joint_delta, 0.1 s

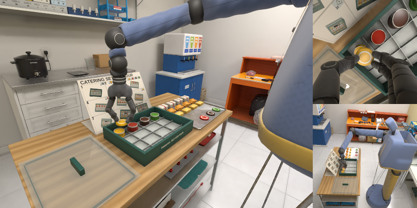R joints 87 16 -109 93 -71 -4 -61, 735 27 112, 0 -1 -100, -66 -75 1, 33, tips 0 -26 176, 15 29 178, -15 29 178. Torso joints 868. Base. Camera 132 407 471, 65 -66 -37, -71 -71 3

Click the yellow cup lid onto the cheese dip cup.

R492486497481509495495485t500519492i500483495m500484495 B500500500
